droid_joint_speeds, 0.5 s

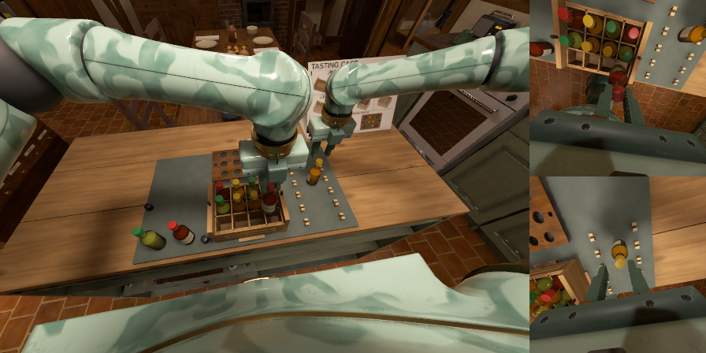R joints 112 45 -123 105 120 -79 77, 451 -243 169, 1 0 -100, 0 -100 0, 34. L joints 105 2 -95 107 131 -99 134, 311 -58 247, -1 1 -100, 0 -100 -1, 20. Torso joints 427. Base. Camera 110 -12 573, 57 -9 -82, -16 -99 0

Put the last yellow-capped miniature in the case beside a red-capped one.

[0.00, 0.00, 0.00, 0.01, 0.00, 0.00, 0.00, 0.69, -0.16, -0.08, -0.06, -0.05, -0.18, 0.04, 0.03, 1.00, -0.001, 0.000, 0.000, 0.000]
